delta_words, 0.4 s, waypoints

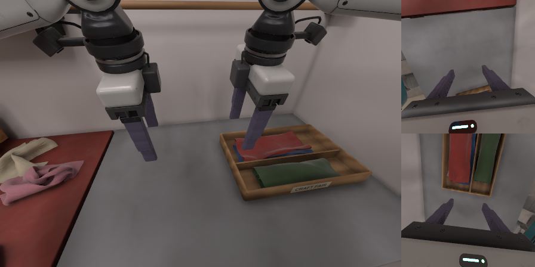R 97 219 312, -2 98 20, 16 20 -97, 89. L -109 218 276, 0 98 21, -15 -21 97, 86. Base. Camera 411, 0 60 80, 100 0 0

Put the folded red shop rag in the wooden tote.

R left 50 up 4 near 16 tipnear 2 L left 59 up 4 near 16 tipnear 2 tipleft 2 open 4 B500500500
